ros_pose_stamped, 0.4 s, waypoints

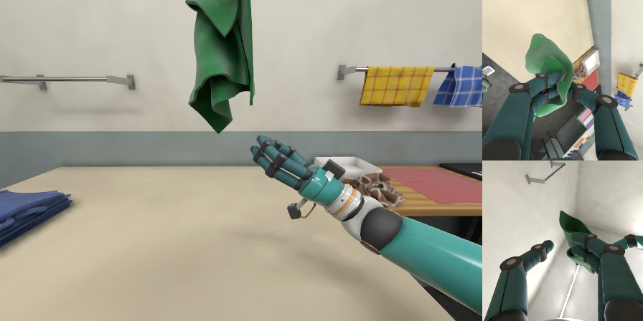R 559 -46 1008, 38 77 51, -90 44 2, 27, tips 0 -23 145, 12 21 146, -12 22 146. L 519 47 1257, 44 -32 -84, 71 -44 55, 2, tips 0 10 143, 12 -10 145, -12 -9 145. Base. Head 0 17. Camera 202 0 1089, 96 0 -30, 0 -100 0
right_pose: {position: {x: 0.5585, y: -0.0458, z: 1.0079}, orientation: {x: -0.256, y: 0.421, z: 0.465, w: 0.735}}
right_gripper: {position: 0.0272}
right_thumb: {thumb_x: 0.0000, thumb_y: -0.0226, thumb_z: 0.1454}
right_index: {index_x: 0.0115, index_y: 0.0213, index_z: 0.1465}
right_middle: {middle_x: -0.0115, middle_y: 0.0220, middle_z: 0.1463}
left_pose: {position: {x: 0.5195, y: 0.0468, z: 1.2575}, orientation: {x: 0.840, y: 0.461, z: 0.122, w: 0.258}}
left_gripper: {position: 0.0023}
left_thumb: {thumb_x: 0.0000, thumb_y: 0.0100, thumb_z: 0.1428}
left_index: {index_x: 0.0115, index_y: -0.0097, index_z: 0.1447}
left_middle: {middle_x: -0.0115, middle_y: -0.0092, middle_z: 0.1448}
base: {forward: 0.0000, left: 0.0000, turn_left: 0.000}
head: {pan: 0.000, tilt: 0.301}

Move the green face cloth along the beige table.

right_pose: {position: {x: 0.5749, y: -0.0223, z: 1.0119}, orientation: {x: -0.252, y: 0.365, z: 0.507, w: 0.739}}
right_gripper: {position: 0.0266}
right_thumb: {thumb_x: 0.0000, thumb_y: -0.0221, thumb_z: 0.1453}
right_index: {index_x: 0.0115, index_y: 0.0216, index_z: 0.1465}
right_middle: {middle_x: -0.0115, middle_y: 0.0215, middle_z: 0.1463}
left_pose: {position: {x: 0.5136, y: 0.0566, z: 1.2853}, orientation: {x: 0.884, y: 0.368, z: 0.095, w: 0.271}}
left_gripper: {position: 0.0000}
left_thumb: {thumb_x: 0.0000, thumb_y: -0.0122, thumb_z: 0.1300}
left_index: {index_x: 0.0115, index_y: 0.0081, index_z: 0.1368}
left_middle: {middle_x: -0.0115, middle_y: 0.0070, middle_z: 0.1365}
base: {forward: 0.0002, left: 0.0001, turn_left: 0.000}
